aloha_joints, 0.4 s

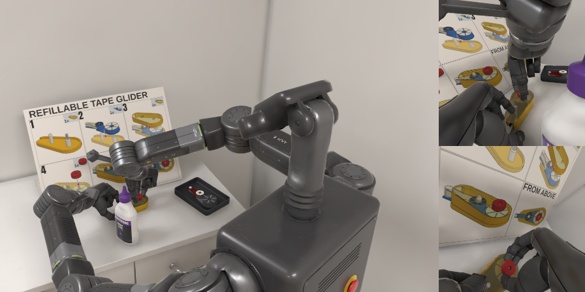R joints 94 8 -106 66 -114 96 -58, 588 -95 38, 1 0 -100, 47 -88 0, 20, tips 14 28 124, 24 62 125, 6 63 126, -10 40 58, -21 40 52. L joints 58 10 -36 53 89 -69 -30, 579 -16 30, -28 -51 -81, -59 76 -28, 19, tips 15 -23 124, 15 -70 126, 6 -44 74, -10 -40 66, -21 -39 60. Torso joints 310. Camera -331 612 894, 57 -65 -51, -73 -68 5
[1.006, 0.174, -0.635, 0.928, 1.560, -1.201, -0.528, 0.20, 0.015, -0.023, 0.124, 0.015, -0.070, 0.126, 0.006, -0.044, 0.074, -0.010, -0.040, 0.066, -0.021, -0.039, 0.060, 1.644, 0.136, -1.844, 1.158, -1.983, 1.674, -1.018, 0.21, 0.014, 0.028, 0.124, 0.024, 0.062, 0.125, 0.006, 0.063, 0.126, -0.010, 0.040, 0.058, -0.021, 0.040, 0.052, 0.310]

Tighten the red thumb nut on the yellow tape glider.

[1.004, 0.173, -0.642, 0.919, 1.551, -1.203, -0.527, 0.18, 0.015, -0.023, 0.125, 0.015, -0.066, 0.125, 0.005, -0.044, 0.074, -0.010, -0.040, 0.066, -0.022, -0.039, 0.060, 1.682, 0.269, -1.881, 1.377, -2.077, 1.451, -1.291, 0.30, 0.015, 0.022, 0.124, 0.024, 0.069, 0.125, 0.006, 0.070, 0.126, -0.009, 0.039, 0.060, -0.021, 0.039, 0.054, 0.309]
